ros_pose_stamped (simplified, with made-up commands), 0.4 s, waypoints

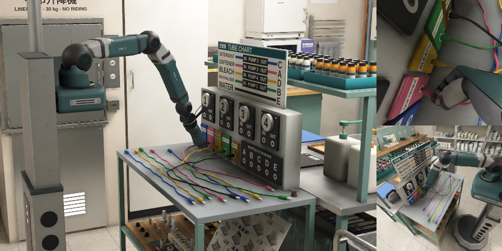R 687 227 51, 51 66 -55, 0 -64 -77, 0, tips 16 36 124, 17 53 125, 7 44 71. Camera -388 -2023 707, 40 89 -22, 91 -41 0
pose: {position: {x: 0.6866, y: 0.2267, z: 0.0513}, orientation: {x: -0.873, y: 0.111, z: -0.243, w: 0.407}}
gripper: {position: 0.0000}
thumb: {thumb_x: 0.0160, thumb_y: 0.0357, thumb_z: 0.1237}
index: {index_x: 0.0168, index_y: 0.0534, index_z: 0.1251}
middle: {middle_x: 0.0066, middle_y: 0.0437, middle_z: 0.0712}

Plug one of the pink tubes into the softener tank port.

pose: {position: {x: 0.6872, y: 0.2267, z: 0.0516}, orientation: {x: -0.873, y: 0.111, z: -0.243, w: 0.408}}
thumb: {thumb_x: 0.0180, thumb_y: 0.0580, thumb_z: 0.1148}
index: {index_x: 0.0209, index_y: 0.0298, index_z: 0.1141}
middle: {middle_x: 0.0067, middle_y: 0.0437, middle_z: 0.0663}
